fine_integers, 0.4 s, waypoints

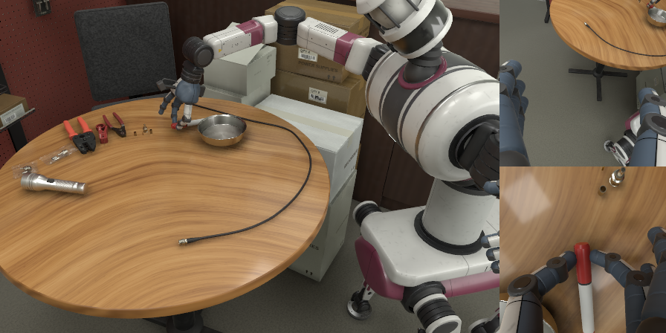R 770 -429 781, 34 4 -94, 29 -95 7, 12, tips 0 -15 144, 23 77 145, 0 15 147, -23 78 145. L 370 406 1040, 69 -50 -52, -58 -81 2, 126, tips 0 76 145, 23 -74 147, 0 -74 147, -23 -74 147. Camera 829 780 1464, -19 -79 -58, -97 23 1
77012,-42933,78060,30404,4736,5473,1219,0,-1534,14416,2303,7741,14504,0,1455,14656,-2303,7751,14491,36996,40642,104005,23798,-7473,13250,12610,0,7574,14486,2303,-7409,14653,0,-7409,14653,-2303,-7409,14653

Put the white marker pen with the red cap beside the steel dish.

77241,-42938,76928,30391,4737,5507,0,0,-1288,14318,2303,8141,14354,0,704,14356,-2303,8151,14341,37007,40637,103997,23796,-7474,13247,12610,0,7575,14485,2303,-7410,14652,0,-7410,14652,-2303,-7410,14652
